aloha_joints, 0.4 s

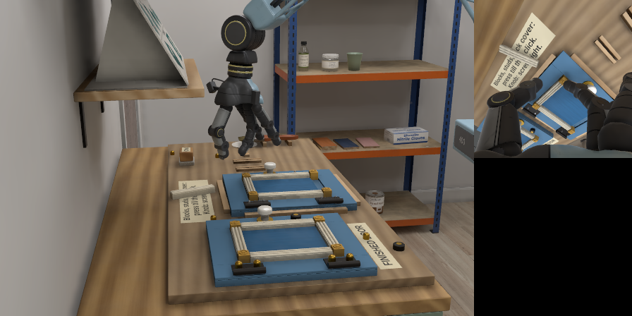R joints -22 35 -35 102 31 47 108, 746 -31 120, 10 4 -99, -71 -69 -10, 40, tips 0 -32 176, 30 125 157, 0 31 178, -30 124 157. Torso joints 529. Base. Camera 743 1292 507, 0 -95 -30, -100 1 -1
[-0.386, 0.613, -0.605, 1.780, 0.536, 0.813, 1.891, 0.26, 0.000, -0.032, 0.176, 0.030, 0.125, 0.157, 0.000, 0.031, 0.178, -0.030, 0.124, 0.157, 0.529, 0.000, 0.000, 0.000]

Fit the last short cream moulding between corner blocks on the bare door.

[-0.260, 0.624, -0.397, 1.739, 0.489, 0.649, 1.326, 0.26, 0.000, -0.032, 0.175, 0.030, 0.125, 0.157, 0.000, 0.031, 0.178, -0.030, 0.124, 0.157, 0.529, 0.000, 0.000, 0.000]
